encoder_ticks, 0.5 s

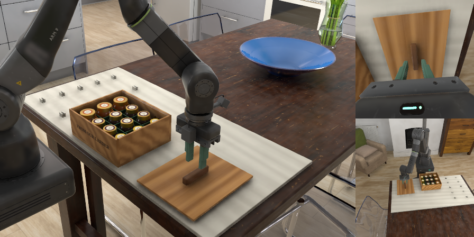R joints 31 45 93 0 43 -34, 428 -303 85, -1 0 -100, 5 -100 0, 35. Torso joints 447. Base. Camera -188 -888 697, 59 63 -50, 74 -67 2
2406,2555,3107,2043,2532,1661,35,447,0,0,2048

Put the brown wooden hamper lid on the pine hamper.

2406,2609,3113,2047,2469,1658,0,447,0,0,2048
